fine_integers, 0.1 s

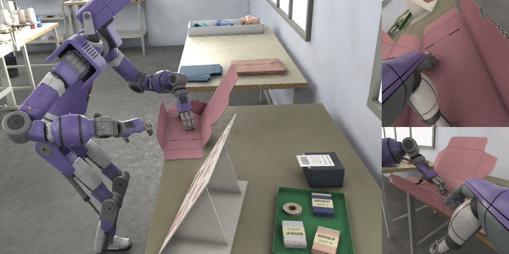R 283 -199 877, 0 59 -81, 85 43 31, 78, tips 15 0 124, 21 93 126, 4 93 125, -12 94 122. L 451 57 797, 2 -2 -100, -31 95 -2, 96, tips 15 37 106, 21 -129 107, 3 -130 108, -13 -131 105. Base. Camera 627 -1618 1579, -8 90 -43, 100 6 -5
28261,-19899,87722,-13150,-23882,-7809,7807,1459,8,12418,2092,9294,12553,441,9336,12541,-1245,9361,12153,45074,5658,79724,-4846,30882,-309,9600,1527,3663,10612,2068,-12930,10724,262,-13009,10807,-1253,-13068,10462,0,0,0

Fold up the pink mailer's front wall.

27838,-20561,86041,-13343,-23308,-7647,7854,1470,-21,12438,2087,9277,12549,444,9353,12542,-1241,9378,12152,44610,5801,78523,-4604,31104,-48,9600,1549,3524,10802,2148,-12903,10746,862,-12609,11207,-1242,-13016,10425,-5,-14,0
